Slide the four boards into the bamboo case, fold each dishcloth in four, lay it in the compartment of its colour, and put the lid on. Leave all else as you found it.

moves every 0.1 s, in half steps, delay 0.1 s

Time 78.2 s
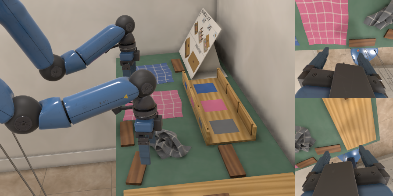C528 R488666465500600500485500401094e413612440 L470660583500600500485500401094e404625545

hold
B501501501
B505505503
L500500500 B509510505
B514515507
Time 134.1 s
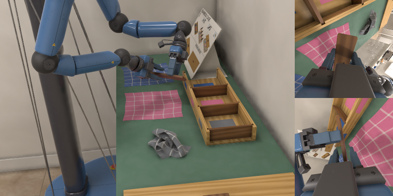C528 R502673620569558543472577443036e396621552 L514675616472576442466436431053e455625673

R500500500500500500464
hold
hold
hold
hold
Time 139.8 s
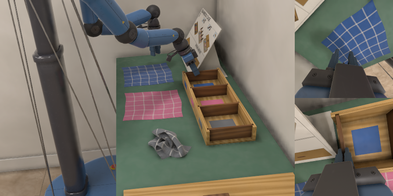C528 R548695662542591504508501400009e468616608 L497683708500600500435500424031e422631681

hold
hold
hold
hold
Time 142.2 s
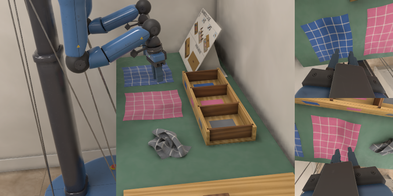C528 R497669597506600502538500408026e421630571 L487668675502600500473501404031e409630684

R483496477
R494498490
hold
hold
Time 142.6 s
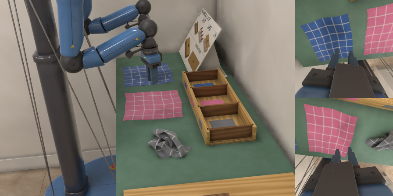C528 R493668590502600501541500409026e417630571 L487668675502600500473501404031e409630684

B500501500
B500508500
B500519500
B500532500
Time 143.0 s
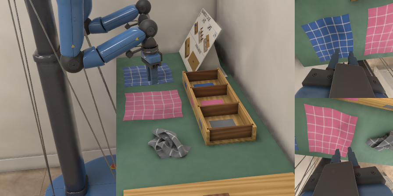C528 R493668592502600501541501409026e417630572 L487667677502600501473501404031e409630685

B500541500
B500545500
B500543501
B500535501
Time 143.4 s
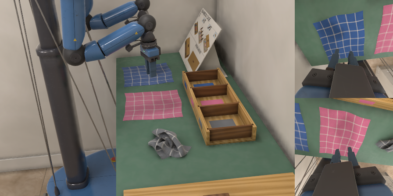C528 R491668611502600501541500409026e416630589 L485668696502600500473501404031e408630701

R500502492500500500500 L500498492500500500500 B500524500
B500511499
hold
hold
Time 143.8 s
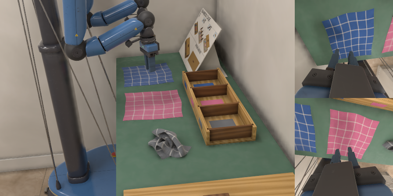C528 R491668621502600500541499409026e415630601 L485668706502600499473500404031e407630713

hold
hold
hold
L499500504
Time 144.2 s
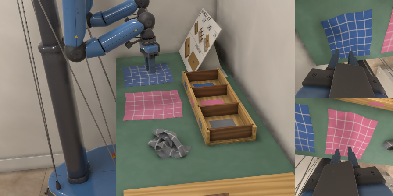C528 R491668619502600501541500409026e415630600 L485668704502600500473500404031e407630712

hold
hold
hold
R506496518500502500510 L484508492500494500505
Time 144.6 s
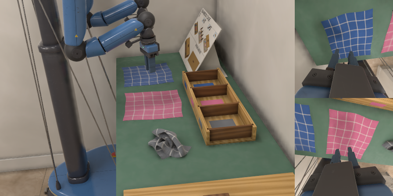C528 R491668620502600501541500409026e415630600 L485668704502600500473500404031e407630713

R511496544500506500500 L466520489500488500500
R517512569500508500500 L450546485500482500500
R523530585500510500500 L442570478499476502500
R524538591500510500500 L436580477499476502500
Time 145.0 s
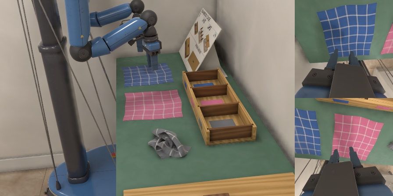C528 R494670631502600500536499407036e420631600 L476675701501600500483501401036e400628715

R526540592502512501500 L436580475500476500500
R526540592502512501500 L440576476500476500500
R526540592502512501500 L445568479498478501500
R526540592502510501500 L458552485498484501500
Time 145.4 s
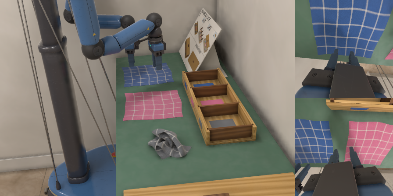C528 R499679651501600500528499404036e432631605 L463693696500600501502501400036e389624723

R526538592502510501500 L473532491500490500500
R527538592500512500500 L487514494
R527540592500512500500
R526540592502512501500
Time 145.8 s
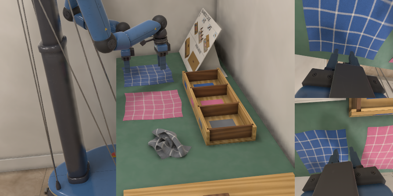C528 R505688672501600499520499402036e444629617 L458699694500600501509501400036e388623728

R526538590502512501500
R525534585502510501500 L500500500
R523532578502508501500
R516524558502508501500
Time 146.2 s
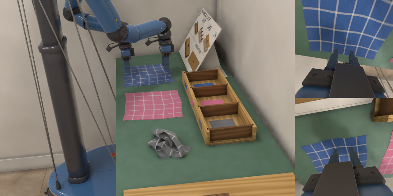C528 R510696691500600499511500401036e456622632 L458699694500600501508501400036e387623728

R511514538
R506506518501502498500
hold
hold
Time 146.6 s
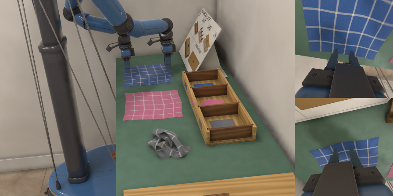C528 R512699699500600499508499400036e462616641 L458699694500600501508501400036e387623728

R501500498
hold
hold
R502518509502496501500 L492516500498496501500
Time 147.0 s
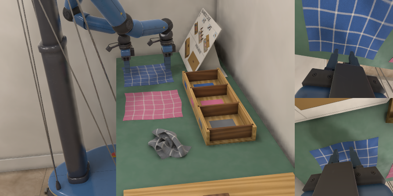C528 R512699698500600500508500400036e462616641 L458699694500600501508501400036e387623728

R502532515502494501500 L485532500498494501500
R501532511 L491534502
R499528504500498500464 L498528501500498500464
R500518500 L500518500
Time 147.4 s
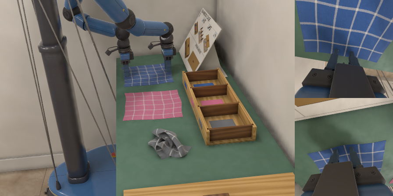C528 R513705700500600500511500401036e465613645 L456705694499600500511500401036e387623728

R502508501500500500500 L501508498
hold
hold
hold
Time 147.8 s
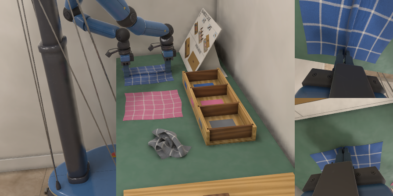C528 R513707701500600500512500401002e467611647 L456707694500600500512500401004e388623728

hold
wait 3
R498500499 L499500502
R498486499 L499486502
R500470500 L499470502
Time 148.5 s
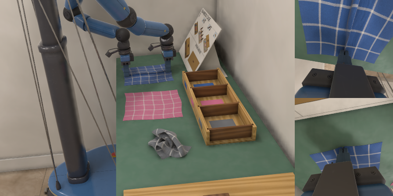C528 R513707701500600500512500401002e466611647 L456707694500600500512500401002e388623728

R500468500 L498466499
R499474498 L498474499
R499486498 L501486498
hold
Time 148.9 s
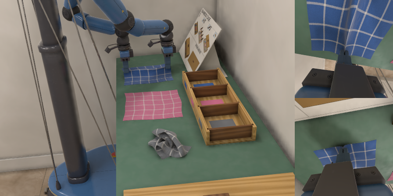C528 R512701701500600500511500401002e463615643 L456701694500600500512500401002e386622729

hold
hold
hold
hold
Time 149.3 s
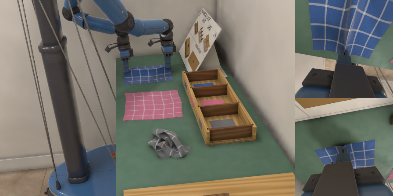C528 R513700701500600500511500401002e463615643 L456700694499600500512500401002e386622729

R498474516 L496476515
R498448532 L494450531
R497430545 L493432544
R495420550 L493420550
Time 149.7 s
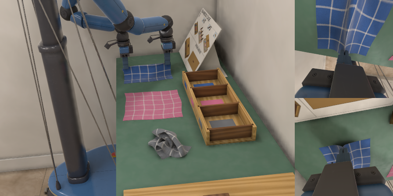C528 R512695704500600500511500401002e463614645 L455695697500600499512499401002e382621727

R494414552 L492416554
R497422545 L492424547
R501464513 L496462514
R506510477 L502508476
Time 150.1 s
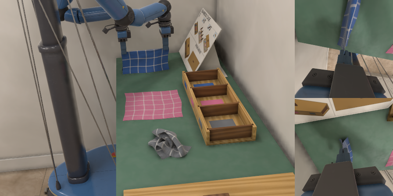C528 R511677715500600500511500401002e464610651 L454677708500600499512499401002e374618715

R507546448 L505546450
R509564436 L507564436
R508566438 L506564437
R507558444 L505558443
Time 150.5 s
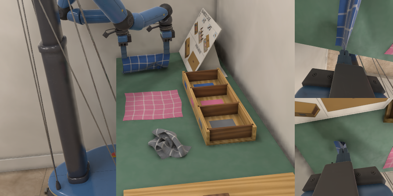C528 R512685706499600500511500401002e462615644 L455684699500600500511500401002e380620727

R506552448 L504554447498500499500
R505550450 L505552450
R506548452 L505550450
R505546456 L504546452
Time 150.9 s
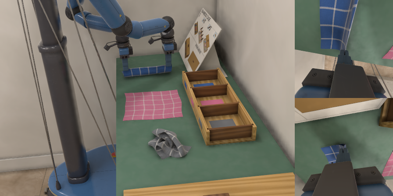C528 R514697694500600500511500401002e461619637 L456697688500600500511500401002e391623732

R505536464 L504536462
R503526474500500500534 L501526473500500500534
R502510486
L499502498
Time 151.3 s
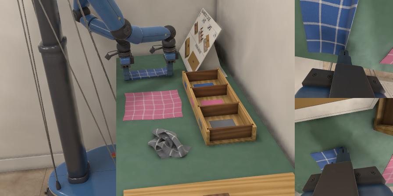C528 R515705686499600501511501401002e460620633 L457705679500600500512500401002e400626731

hold
hold
hold
hold
